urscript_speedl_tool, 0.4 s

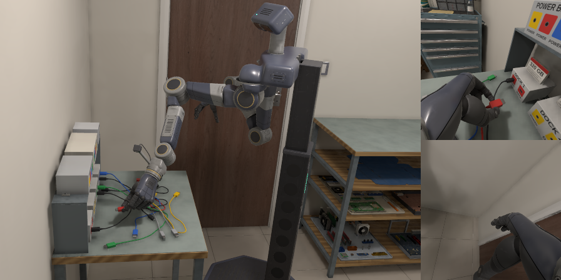R 33 700 2129, 0 100 0, -95 0 30, 96, tips 15 -12 123, 21 106 124, 4 106 125, -13 107 122, -28 104 102. L -238 767 1292, -63 76 -13, -20 -1 98, 5, tips 16 -33 124, 16 -61 125, 7 -45 62, -10 -42 56, -22 -42 51. Base. Camera 834, 3 36 93, 100 -8 0

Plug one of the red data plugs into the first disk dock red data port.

speedl(in_tool([0.001, 0.000, 0.000, 0.00, 0.00, 0.00]), a=5) # right
rq_move(0) # right
set_thumb([0.000, 0.000, 0.000]) # right
set_index([0.000, 0.000, 0.000]) # right
set_middle([0.000, 0.000, 0.000]) # right
set_ring([0.000, 0.000, 0.000]) # right
set_little([0.000, 0.000, 0.000]) # right
speedl(in_tool([0.058, -0.066, 0.122, 0.07, 0.00, -0.06]), a=5) # left
rq_move(255) # left
set_thumb([0.000, 0.000, 0.000]) # left
set_index([-0.001, 0.003, 0.001]) # left
set_middle([0.000, 0.000, 0.000]) # left
set_ring([0.001, -0.003, -0.003]) # left
set_little([0.000, 0.000, 0.000]) # left
set_base([0.000, 0.000, 0.000])
